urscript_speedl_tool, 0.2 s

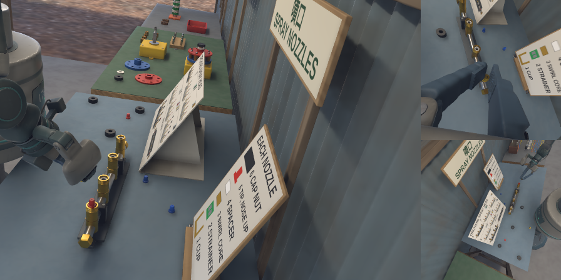R -179 455 625, 43 75 50, 85 -15 -50, 10. Base. Camera 1460, 8 48 87, 99 -16 0

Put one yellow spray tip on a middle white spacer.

speedl(in_tool([0.037, -0.175, 0.074, 0.00, 0.00, 0.00]), a=5)
rq_move(235)
set_base([0.000, 0.000, 0.00])
